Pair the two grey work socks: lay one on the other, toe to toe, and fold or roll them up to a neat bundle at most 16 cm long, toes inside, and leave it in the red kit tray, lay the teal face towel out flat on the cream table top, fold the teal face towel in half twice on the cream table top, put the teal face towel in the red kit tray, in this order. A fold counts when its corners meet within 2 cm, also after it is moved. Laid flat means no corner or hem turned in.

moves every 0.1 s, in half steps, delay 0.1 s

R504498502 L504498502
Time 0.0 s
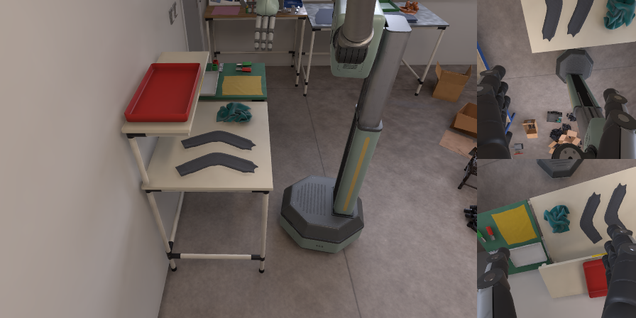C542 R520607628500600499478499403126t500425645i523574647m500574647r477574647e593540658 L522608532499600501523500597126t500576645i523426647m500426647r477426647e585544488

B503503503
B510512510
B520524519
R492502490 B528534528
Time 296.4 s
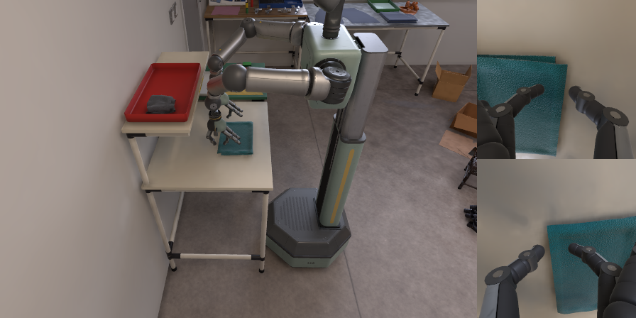C542 R473747612509600499599491493031t500475645i523603629m500524647r477603629e512644660 L469748553506600499400506507033t500526645i523397629m500476647r477402633e495632500

R502530502 L502530496
R502534504 L502534498500500498500r500496496
R502532504500500502500 L502532498500500498500
R502522504 L502524498e500536502
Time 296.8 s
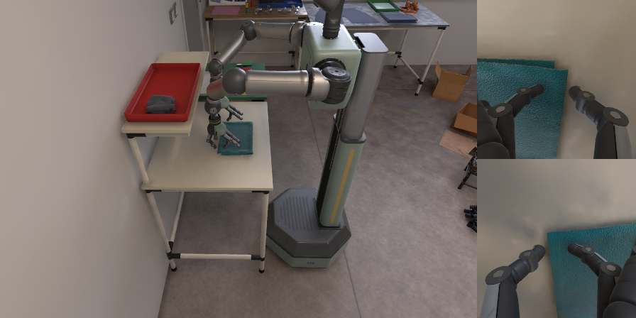C542 R473754613509600499599491493030t500475645i523603629m500523647r477603629e512648659 L469754553508600499401508507033t500526645i523397629m500476647r477402634e495637502

R504514502t500502500m500498500 L504514496t500498500m500502500r500495495e500528496
R504506500500500502500t500505500m500495500 L506506495t500495500m500504500e500514498
R506502499 L508506495e500510500
R506500499t500505500m500495500 L508506497t500495500m500504500
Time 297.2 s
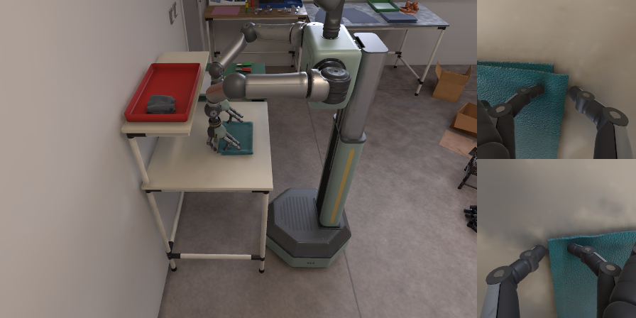C542 R474756613508600499599492493025t500478645i523603629m500521646r477603629e513649660 L470756553508600499401508507029t500524645i523397629m500477646r477402633e495640501

R506500499500500502500t500505500m500495500 L508506497500500502500t500495500m500504501
Rt500505500m500495500 L510506495t500495500
R506500499t500505500 L510506495500500502500t500495500m500503501
R506502497500500502500t500505500m500495500 L508506497t500495500m500503501
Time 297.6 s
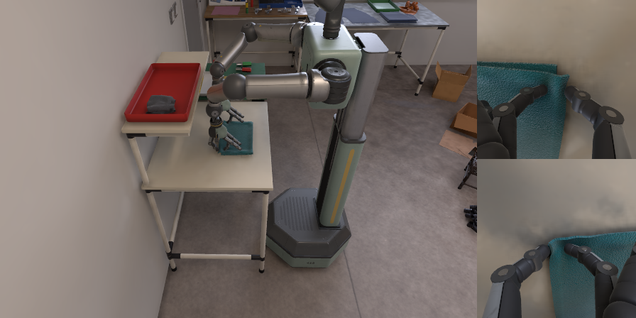C542 R475756613507600499600493493016t500483645i523603629m500517646r477603629e513649660 L471756552507600500401507507019t500519645i523397629m500482646r477402633e495640499

R506502497t500505500m500496500 L508504497500500502500t500495500m500503501
R508500499t500505500m500496500 L508504497t500495500m500503501
R508500499502500502500t500505500m500496501 L508506497500500502500t500495500m500502501
R506502499t500506500m500496501 L508504497500500504500t500495500m500502501
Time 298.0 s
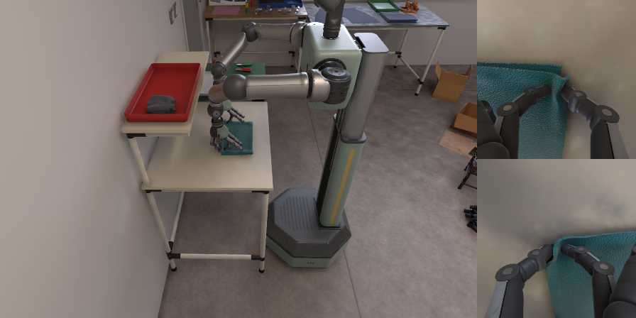C542 R476756613506600499600494493008t500487645i523603629m500513646r477603629e514649661 L472756552507600500400507507011t500514645i523397629m500486645r477402633e495640499

R508502499500500502500t500506499m500496500 L508504495t500494500m500502502
Rt500503499m500498500 Lt500494499
Rt500512494i500498501m500484493r500497502 Lt500497499m500498501
Rt500521489i500496504m500472484r500494505 Lt500488495i500503503m500513495r500497497
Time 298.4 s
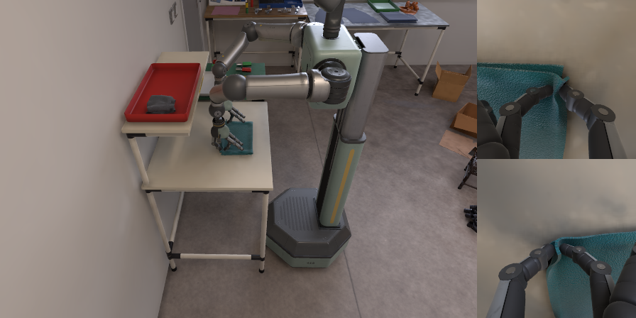C542 R476756613505600499600495493005t500488646i523602629m500511647r477602629e514649662 L473756552505600500400505507007t500512646i523397629m500488646r477402633e495640498

Rt500526485i500494505m500464477r500494505 Lt500479489i500506505m500526486r500499500
Ri500494505r500494505 L504506498t500473485i500506505m500534480r500503502
Ri500494505r500494505 Lt500476486i500506505r500505504
R502500500i500494505r500493505 L504502498i500506505r500506505
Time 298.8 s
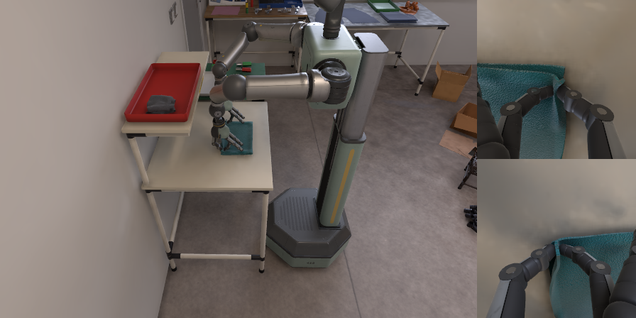C542 R477756613505600499600495493001t500491645i523596635m500510646r477596635e514649662 L473756552505600500400505507001t500508644i523402633m500490644r477404635e495640498

R504494500i500493505r500493504 L506496497i500506505r500507505
R508484499i500495503r500493504 L508486497i500507505r500505503
R512470499i500497502r500493504 L514472497r500503502
R516460497i500497502r500493504 L516462497r500504502
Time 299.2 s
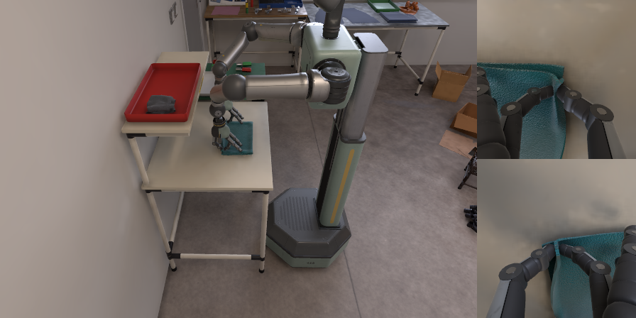C542 R478754613505600499600495493001t500491645i523589640m500510646r477587640e515647664 L474755552505600500400505507000t500508644i523409639m500490644r477411640e495638496

R514466497i500496503r500493504 L514466497i500503502r500505503
R510478499i500497502 L510478497i500503502r500504502
R504488500i500499500r500496502 L506490497r500504502
Ri500502499
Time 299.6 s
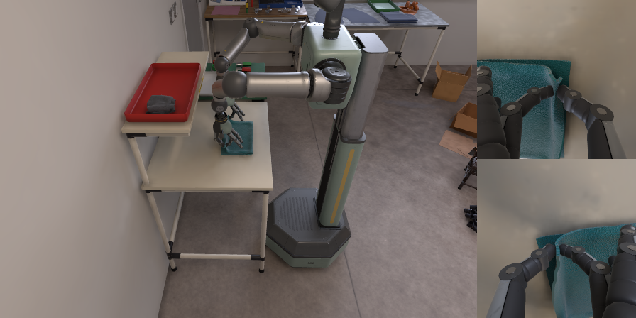C542 R480748613505600499600495493001t500491645i523586642m500510646r477580644e516645665 L476749552505600500400505507000t500508644i523413641m500490644r477416642e495635495

Lr500503501
Lr500503501
R506496497r500499500 L504496498r500503501
R514490497500498500500e498488498 L514490499r500503501
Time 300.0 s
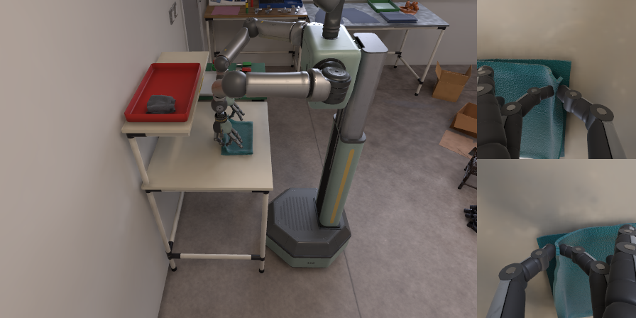C542 R480748613505600499600495493001t500491645i523587642m500510646r477578645e516645665 L476749552505600500400505507000t500508644i523414642m500490644r477420644e495634494

R522482498500496502500e505484508 L528482497500498502500
R538470499500496504500 L548472496500494504500
R552460499500494504500 L564460496501494506500
R560454499501494506500e520472524 L572454495499494506500e505486488
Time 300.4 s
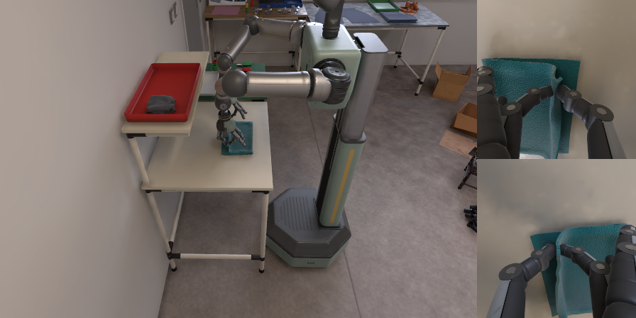C542 R486743612503600499600497496001t500491645i523587641m500509646r477577645e519641670 L483744552503600500400503504000t500508644i523414642m500490644r477422645e495631490

R566454498501494506500e518458520 L578454497498494504500e505470488
R574454499e522462524 L582454497500494502500e505468491
R580456499500496500500e520460518 L586456496e506470495
R586464498e517462512 L590466496500498500500e505480506
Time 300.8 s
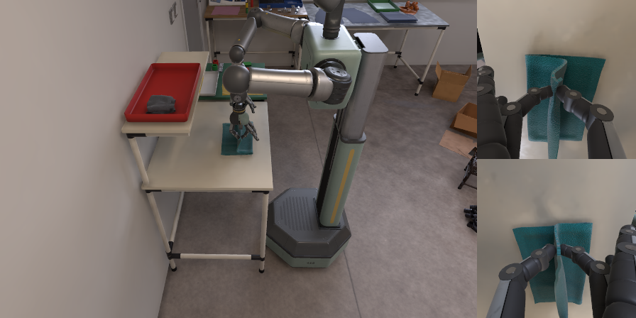C542 R500734612500600499600500499001t500491645i523587641m500509646r477577645e524632675 L500734551500600500400500500000t500508644i523414642m500491644r477422645e497624488

R586470500502500496500e517474514 L588472498
R582484501501500490500e511494509 L584486498
R572498499501500486500e505504506 L572496497
R552504499499500486500 L552504497
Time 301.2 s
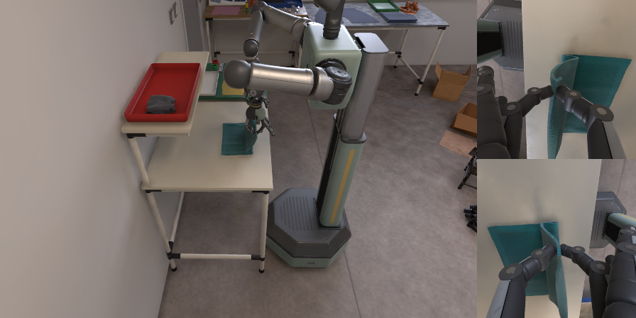C542 R518729612504600500600496500001t500491645i523587641m500509646r477578645e527629678 L519729551500600500400500500000t500508644i523414642m500491644r477422645e497622492

R530504499499500490500 L532506497
R504500498500500498500 L504500498
R484496497500500504500 L482496498
R460494498501500510500 L460494498
